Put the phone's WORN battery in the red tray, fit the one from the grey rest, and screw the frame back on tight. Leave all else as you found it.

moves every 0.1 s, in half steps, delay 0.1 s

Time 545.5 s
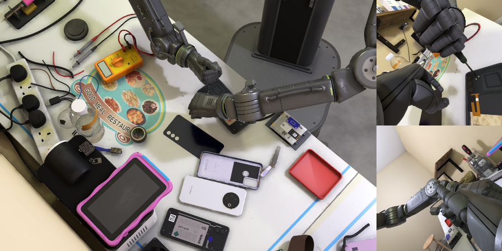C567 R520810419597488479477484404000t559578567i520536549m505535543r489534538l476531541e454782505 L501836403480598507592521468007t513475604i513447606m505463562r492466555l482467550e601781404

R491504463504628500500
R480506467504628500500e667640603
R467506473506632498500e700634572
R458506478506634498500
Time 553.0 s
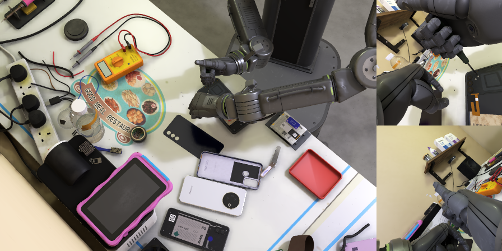C567 R503813408464489407408486537000t559578567i520536549m505535543r489534538l476531541e522818510 L501836402480598507592521468007t513475604i513447606m505463562r492466555l482467550e601781404

hold
hold
hold
R501504502
R503506503
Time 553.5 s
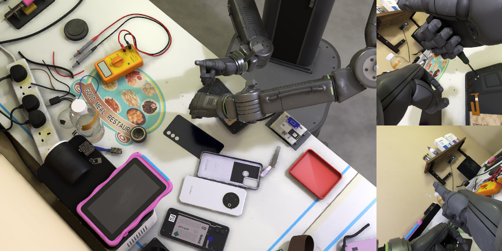C567 R503813407464490407408486537000t559578567i520536549m505535543r489534539l476531541e522818510 L501836402480598507592521468007t513475604i513447606m505463562r492466555l482467550e601781404

R505506502500492500500
R508506503500482500500
R512506502500470500500
R514506503497460499500
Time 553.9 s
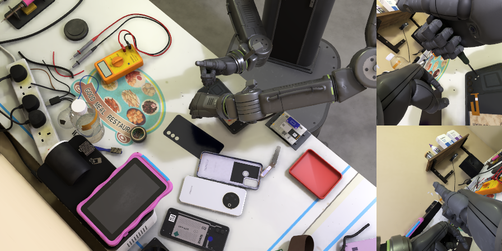C567 R505813407472491404405486529000t559578567i520536549m505535543r489534539l476531541e520818513 L501836402480598507592521468007t513475604i513447606m505463562r492466555l482467550e601781404

R519504503497452499500
R522504506497444499500e410484540
R523506508498434501500
R526506511497428499500
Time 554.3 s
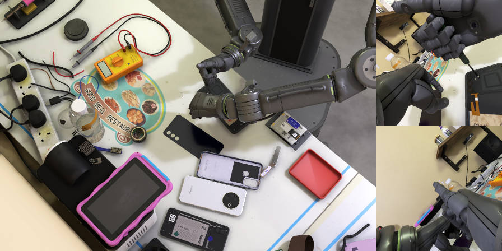C567 R509813407503490401401486498000t559578567i520536549m505535543r489534539l476531541e506816519 L501836402480598507592521468007t513475604i513447606m505463562r492466555l482467550e601781404

R526504515499422498500
R527504517499418498500
R526504520499416498500
R525504522499416498500
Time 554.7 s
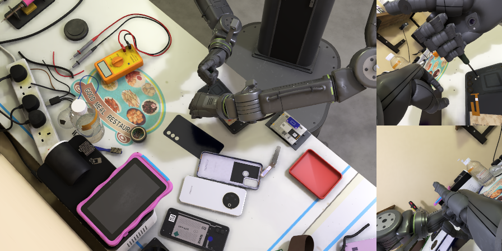C567 R515813410547490413412486454000t559578567i520536549m505535543r489534539l476531541e484807523 L501836402480598507592521468007t513475604i513447606m505463562r492466555l482467550e601781404

R521506524500416500500
R517504525500420500500
R513506525502428499500
R507506523502434499500
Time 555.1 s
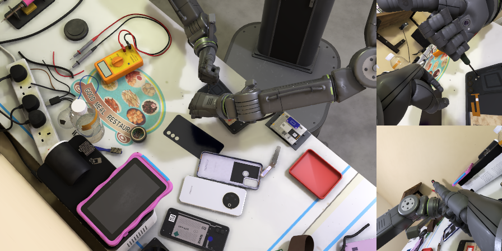C567 R519813414582490443442485420000t559578567i520536549m505535543r489534538l476531541e464793516 L501836402480598507592521468007t513475604i513447606m505463562r492466555l482467550e601781404

R507504521502442499500
R504504520501448497500
R501504519501450497500
R501504519501450497500
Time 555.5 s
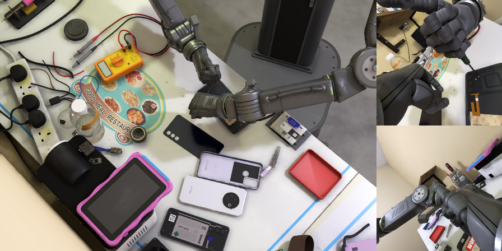C567 R520813418595490471470486406000t559578567i520536549m505535543r489534538l476531541e456784507 L501836402480598507592521468007t513475604i513447606m505463562r492466555l482467550e601781404

R501504519502452499500
R501506519502452499500
R499506518502452499500
R497504519501452497500
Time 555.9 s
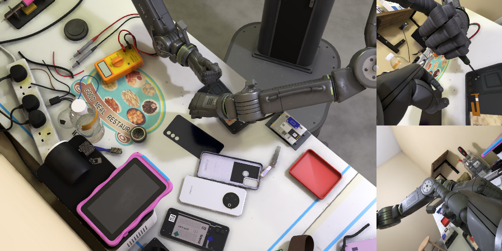C567 R520813422600491499498486401000t559578567i520536549m505535543r489534539l476531541e453780499 L501836402480598507592521468007t513475604i513447606m505463562r492466555l482467550e601781404

R496504517501452497500
R494504518502452499500
R495506515502458499500
R496504512502464499500
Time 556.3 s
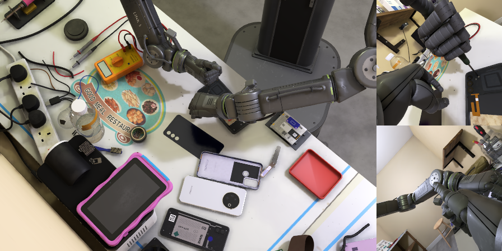C567 R519813425596491525524486404000t559578567i520536549m505535543r489534539l476531541e453778491 L501836402480598507592521468007t513475604i513447606m505463562r492466555l482467550e601781404

R498500510502476499500
R500496506
R502494504
R502490504
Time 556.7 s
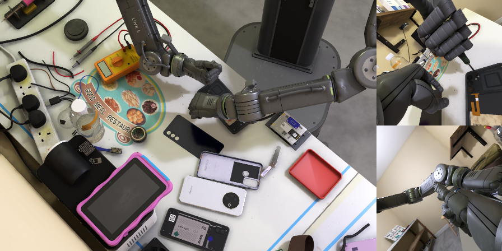C567 R519813427593491535534486407000t559578567i520536549m505535543r489534538l476531541e453777488 L501836402480598507592521468007t513475604i513447606m505463562r492466555l482467550e601781404

hold
R503494501
hold
hold
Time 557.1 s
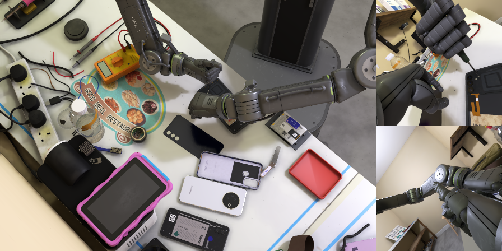C567 R519812427593490535534487407000t559578567i520536549m505535543r489534538l476531541e453777489 L501836402480598507592521468007t513475604i513447606m505463562r492466555l482467550e601781404

hold
R506496489499540498500
R511494474499582498500
R509494464499612498500
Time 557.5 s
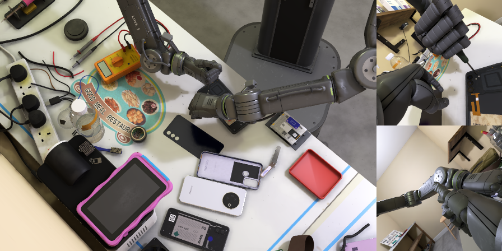C567 R520811424598489517515485402000t559578567i520536549m505535543r489534538l476531541e452778494 L501836402480598507592521468007t513475604i513447606m505463562r492466555l482467550e601781404

R505496461500620500500e529554611
R499500461503622501500
R493504462504622500500
R482506467504622500500e651632606
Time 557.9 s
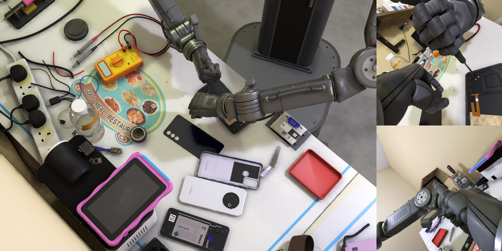C567 R520810414585488449448484416000t559578567i520536549m505535543r489534538l476531541e461791513 L501836402480598507592521468007t513475604i513447606m505463562r492466555l482467550e601781404

R473510472504618500500e674626579
R476510484506586500500
R486512493
R495508498502520499500
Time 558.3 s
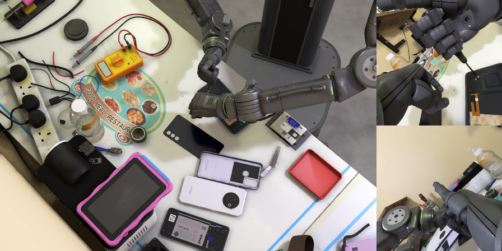C567 R515812409548490413413486454000t559578567i520536549m505535543r489534538l476531541e483807523 L501836402480598507592521468007t513475604i513447606m505463562r492466555l482467550e601781404

R498506501
R501504502500502500500
hold
R503502501
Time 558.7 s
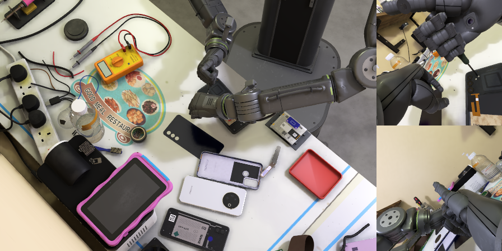C567 R514813409545490411411486456000t559578567i520536549m505535543r489534538l476531541e485807523 L501836402480598507592521468007t513475604i513447606m505463562r492466555l482467550e601781404

hold
hold
R501502502
R502504504
R502504506499492498500
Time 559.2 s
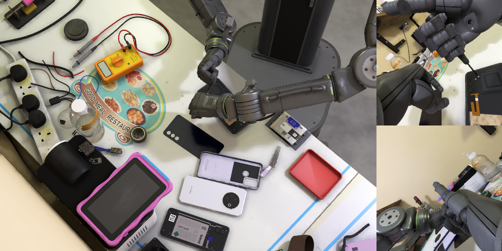C567 R514813409545491411411486456000t559578567i520536549m505535543r489534539l476531541e485807523 L501836402480598507592521468007t513475604i513447606m505463562r492466555l482467550e601781404

R507504506499482498500
R510504509499470498500
R512504512499460498500
R512504514499452498500
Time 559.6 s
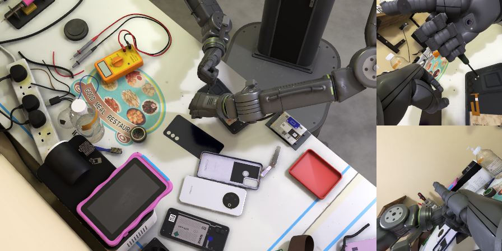C567 R516813410558490419419486444000t559578567i520536549m505535543r489534539l476531541e478803522 L501836402480598507592521468007t513475604i513447606m505463562r492466555l482467550e601781404

R511504517499448498500
R511504517499448498500
R510504520499446498500
R510504518499448498500
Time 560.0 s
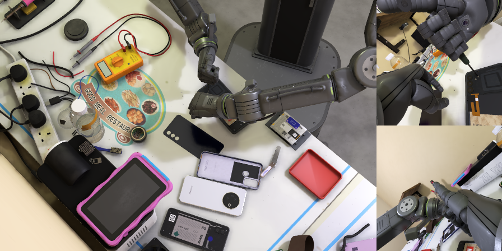C567 R519813414579490440439485422000t559578567i520536549m505535543r489534538l476531541e465794516 L501836402480598507592521468007t513475604i513447606m505463562r492466555l482467550e601781404

R508504518502448499500
R506504519502450499500
R504504520501452497500
R503504518501452497500
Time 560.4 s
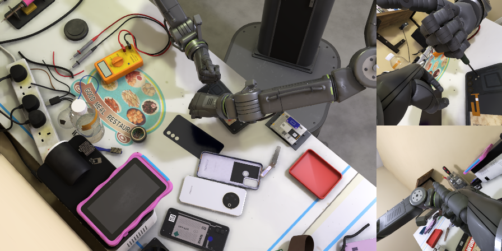C567 R520813417593491465464486408000t559578567i520536549m505535543r489534538l476531541e457785508 L501836402480598507592521468007t513475604i513447606m505463562r492466555l482467550e601781404

R503504518501452497500
R501504519501452497500
R500504520501452497500
R499504518501452497500
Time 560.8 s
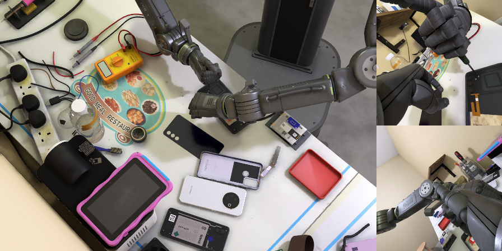C567 R520813421599491492490486401000t559578567i520536549m505535543r489534538l476531541e453780501 L501836402480598507592521468007t513475604i513447606m505463562r492466555l482467550e601781404

R499506518502452499500
R498506516502452499500
R496504517502452499500
R495504515501456497500
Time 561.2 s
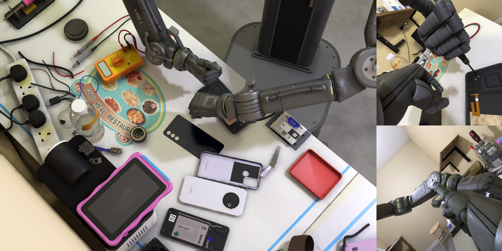C567 R520813425598491519518486403000t559578567i520536549m505535543r489534539l476531541e452778493 L501836402480598507592521468007t513475604i513447606m505463562r492466555l482467550e601781404

R495504513501464497500
R498502510501476497500
R500498506
R502494504
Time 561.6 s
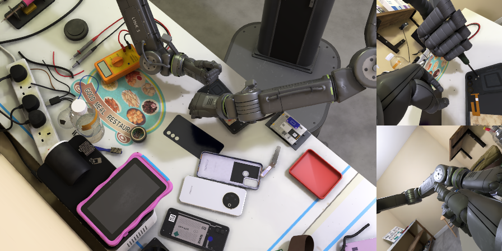C567 R519813427593491535533486407000t559578567i520536549m505535543r489534538l476531541e453777488 L501836402480598507592521468007t513475604i513447606m505463562r492466555l482467550e601781404

R503490503
hold
hold
hold
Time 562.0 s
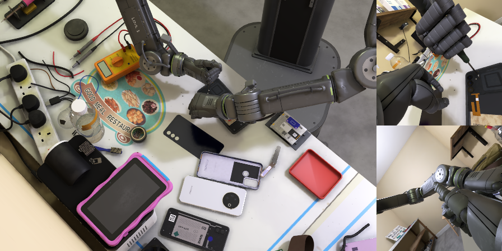C567 R519812427593490535534486407000t559578567i520536549m505535543r489534538l476531541e453777488 L501836402480598507592521468007t513475604i513447606m505463562r492466555l482467550e601781404

hold
hold
hold
R503498501
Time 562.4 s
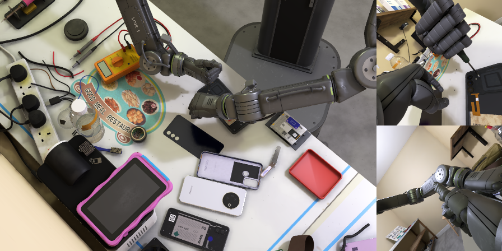C567 R519812427593490535534486407000t559578567i520536549m505535543r489534538l476531541e453777488 L501836402480598507592521468007t513475604i513447606m505463562r492466555l482467550e601781404

R503492501 L492498508509494496500t500499500
R503482501 L474498515527482491500
R485478500500514500500 L459498521541470485500
R458482498500540500500 L451498527549464484500
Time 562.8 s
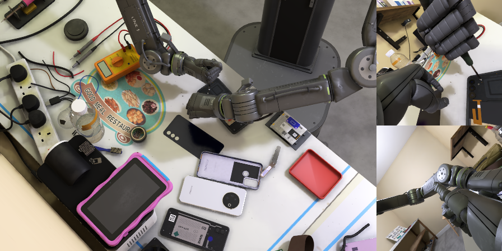C567 R519810427594490534532486406000t559578567i520536549m505535543r489534538l476531541e452776490 L497836404483597518596520479006t513474604i513447606m505463562r492466555l482467550e596781406

R429490497500566500500 L449500528551464483500e435500527
R412494496500582500500 L450500530553464482500e433498530
R400498494500588500500 L450500530553462482500
R393498493500590500500 L451500529553462482500
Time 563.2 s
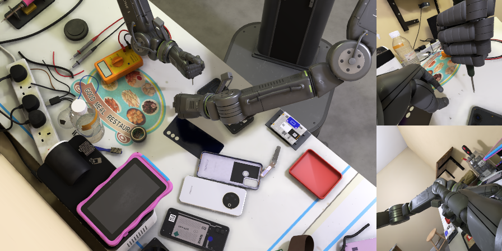C567 R504808424599490491490486402000t559578567i520536549m505535543r489534538l476531541e449771505 L488836410487589545599512505006t513474604i513447606m505463562r492466555l482467550e585781411

R411500494501574502500 L456506529546468485500
R446500496503546501500 L467514531533476491500
R480504493 L479522533519486494500
R500512485 L488528533
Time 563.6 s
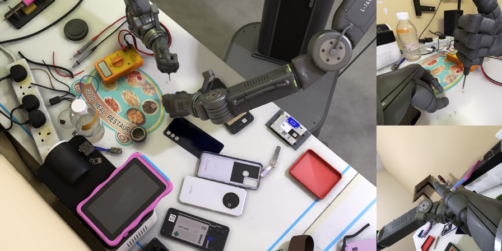C567 R492809422591491460459486410000t559578567i520536549m505535543r489534538l476531541e448769513 L481838416485577562597501522006t513474604i513447606m505463562r492466555l482467550e577782417

R507518480 L495528528
R510520476 L497524519500498500500
R509520479 L500518511
R508518484
